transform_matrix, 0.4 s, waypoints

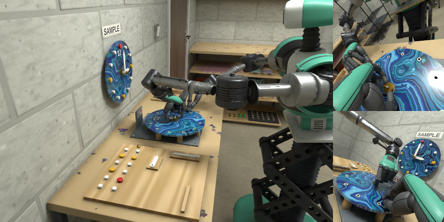R 513 13 58, 24 60 -76, 63 51 59, 0, tips 15 42 123, 22 49 125, 4 49 125, -12 50 122, -28 90 109. L 553 116 45, 0 2 -100, 66 75 1, 12, tips 18 -29 107, 17 -66 109, 7 -45 62, -10 -43 56, -22 -42 51. Base. Camera 350 1050 528, 23 -88 -42, -97 -25 0
right matrix: -0.742 0.626 0.241 0.513 0.621 0.506 0.599 0.013 0.253 0.594 -0.764 0.058; gripper: 0.000; thumb: 0.015 0.042 0.123; index: 0.022 0.049 0.125; middle: 0.004 0.049 0.125; ring: -0.012 0.050 0.122; little: -0.028 0.090 0.109
left matrix: -0.747 0.665 -0.004 0.553 0.664 0.747 0.017 0.116 0.014 0.010 -1.000 0.045; gripper: 0.012; thumb: 0.018 -0.029 0.107; index: 0.017 -0.066 0.109; middle: 0.007 -0.045 0.062; ring: -0.010 -0.043 0.056; little: -0.022 -0.042 0.051
base: 0.000 0.000 0.000

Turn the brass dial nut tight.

right matrix: -0.738 0.633 0.235 0.513 0.624 0.506 0.595 0.013 0.258 0.586 -0.768 0.053; thumb: 0.015 0.047 0.121; index: 0.021 0.043 0.123; middle: 0.004 0.047 0.125; ring: -0.013 0.049 0.121
left matrix: -0.985 -0.173 -0.004 0.553 -0.173 0.985 0.020 0.117 0.000 0.020 -1.000 0.046; gripper: 0.018; thumb: 0.017 -0.024 0.107; index: 0.017 -0.070 0.108; middle: 0.007 -0.044 0.068; ring: -0.010 -0.041 0.060; little: -0.021 -0.041 0.052
